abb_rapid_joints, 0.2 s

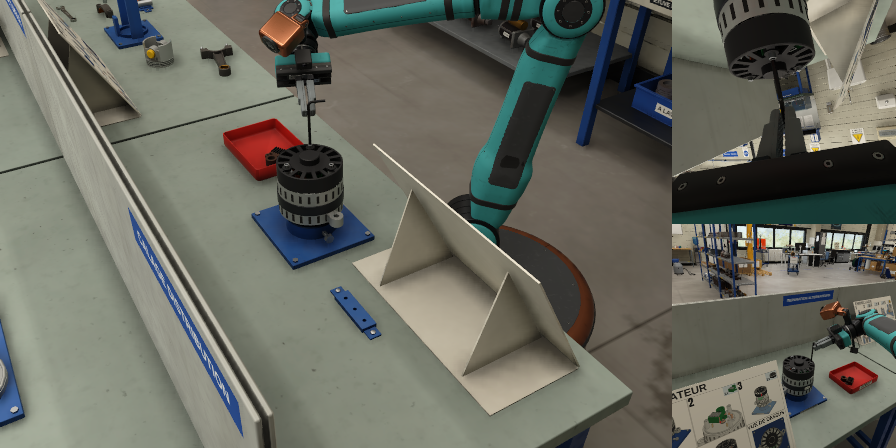R joints 25 -17 119 61 99 -108, 472 20 251, 14 89 -44, -99 16 0, 5. Base. Camera 765 1186 894, -23 -76 -61, -96 29 -1
MoveAbsJ [25.2,-16.7,118.9,60.8,98.5,-107.9], vmax, fine, tool0;
g_MoveTo 4.8;
Set_base [0.0,0.0,0.0];

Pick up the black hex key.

MoveAbsJ [25.1,-16.7,119.1,60.8,98.4,-108.1], vmax, fine, tool0;
g_MoveTo 0.0;
